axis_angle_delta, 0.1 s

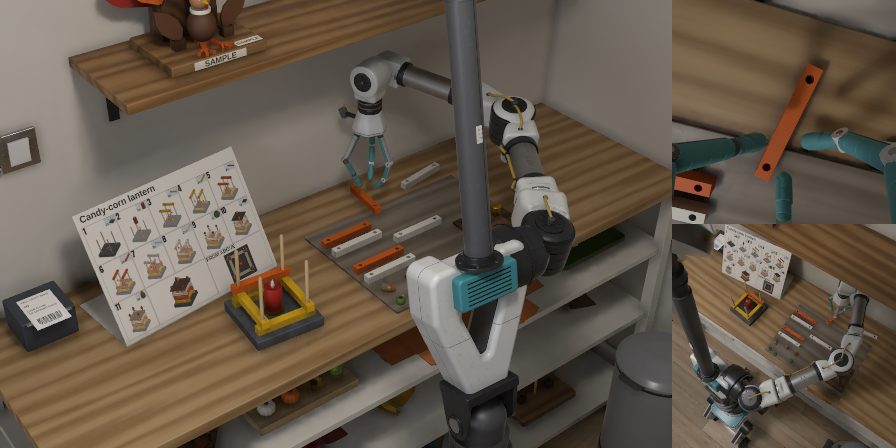R 723 -221 75, -1 0 -100, -20 -98 0, 35, tips 0 -24 199, 20 12 199, -20 12 200. Base. Camera -1100 1053 1482, 69 -45 -57, -54 -84 0

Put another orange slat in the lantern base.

position: 1.5 -0.4 -2.6; rotation: -0.01 -0.21 0.98 4.8; gripper: 3.5; thumb: 0.0 0.1 0.0; index: -0.1 0.0 0.0; middle: 0.1 0.0 -0.1
base: 0.0 0.0 0.0
